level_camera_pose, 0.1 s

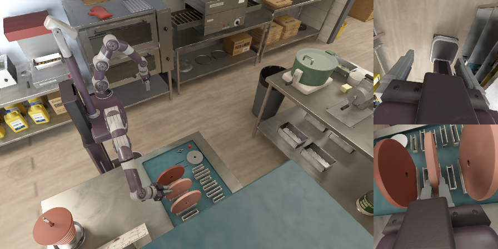R -109 1247 591, 65 65 39, 50 2 -86, 16. L -341 1169 1483, 0 100 0, 45 0 -89, 94. Base. Camera 1398, 0 75 67, 100 0 0
R473812398565565539550502414016 L415792621500600500545500411094 B500500500

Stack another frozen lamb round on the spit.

R473811398565565539550502414000
